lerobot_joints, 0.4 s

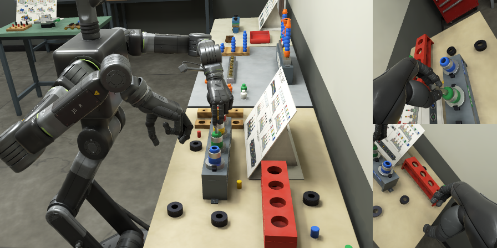R joints 135 99 -102 113 99 -86 -3, 333 -450 342, 0 0 -100, 94 34 0, 48, tips 15 15 124, 24 78 125, 6 79 126, -10 41 66, -21 39 60. L joints 81 17 -79 98 77 -62 10, 421 -100 214, 0 -2 -100, -33 94 -2, 3, tips 15 -38 124, 24 -56 125, 6 -55 125, -10 -42 56, -22 -42 51. Torso joints 380. Base. Camera 531 -1297 832, -16 87 -46, 99 14 -7
{"right_j1.pos": 135.1, "right_j2.pos": 99.3, "right_j3.pos": -102.4, "right_j4.pos": 112.7, "right_j5.pos": 99.3, "right_j6.pos": -85.5, "right_j7.pos": -3.3, "right_grip.pos": 50, "right_thumb_x.pos": 15.3, "right_thumb_y.pos": 15.3, "right_thumb_z.pos": 124.2, "right_index_x.pos": 23.6, "right_index_y.pos": 77.8, "right_index_z.pos": 125.4, "right_middle_x.pos": 6.1, "right_middle_y.pos": 78.6, "right_middle_z.pos": 125.6, "right_ring_x.pos": -9.6, "right_ring_y.pos": 40.7, "right_ring_z.pos": 65.5, "right_little_x.pos": -21.5, "right_little_y.pos": 39.1, "right_little_z.pos": 59.7, "left_j1.pos": 81.5, "left_j2.pos": 17.1, "left_j3.pos": -78.6, "left_j4.pos": 98.2, "left_j5.pos": 76.8, "left_j6.pos": -61.9, "left_j7.pos": 10.4, "left_grip.pos": 3, "left_thumb_x.pos": 15.4, "left_thumb_y.pos": -38.1, "left_thumb_z.pos": 124.2, "left_index_x.pos": 23.8, "left_index_y.pos": -56.4, "left_index_z.pos": 125.3, "left_middle_x.pos": 5.9, "left_middle_y.pos": -54.8, "left_middle_z.pos": 124.7, "left_ring_x.pos": -10.4, "left_ring_y.pos": -42.3, "left_ring_z.pos": 56.1, "left_little_x.pos": -22.1, "left_little_y.pos": -41.6, "left_little_z.pos": 50.7, "t1.pos": 380.4, "forward.pos": 0.0, "left.pos": 0.0, "turn_left.pos": 0.0}

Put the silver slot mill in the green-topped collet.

{"right_j1.pos": 135.1, "right_j2.pos": 99.3, "right_j3.pos": -102.4, "right_j4.pos": 112.7, "right_j5.pos": 99.3, "right_j6.pos": -85.5, "right_j7.pos": -3.3, "right_grip.pos": 50, "right_thumb_x.pos": 15.2, "right_thumb_y.pos": 15.4, "right_thumb_z.pos": 124.2, "right_index_x.pos": 23.6, "right_index_y.pos": 78.0, "right_index_z.pos": 125.4, "right_middle_x.pos": 6.1, "right_middle_y.pos": 78.5, "right_middle_z.pos": 125.5, "right_ring_x.pos": -9.6, "right_ring_y.pos": 40.7, "right_ring_z.pos": 65.6, "right_little_x.pos": -20.7, "right_little_y.pos": 38.7, "right_little_z.pos": 59.3, "left_j1.pos": 81.1, "left_j2.pos": 17.2, "left_j3.pos": -78.8, "left_j4.pos": 98.2, "left_j5.pos": 76.5, "left_j6.pos": -61.6, "left_j7.pos": 10.2, "left_grip.pos": 2, "left_thumb_x.pos": 15.6, "left_thumb_y.pos": -37.4, "left_thumb_z.pos": 124.4, "left_index_x.pos": 23.8, "left_index_y.pos": -56.4, "left_index_z.pos": 125.3, "left_middle_x.pos": 5.9, "left_middle_y.pos": -55.5, "left_middle_z.pos": 124.5, "left_ring_x.pos": -10.2, "left_ring_y.pos": -42.1, "left_ring_z.pos": 56.1, "left_little_x.pos": -21.7, "left_little_y.pos": -41.6, "left_little_z.pos": 50.6, "t1.pos": 380.4, "forward.pos": 0.0, "left.pos": -0.2, "turn_left.pos": 0.0}
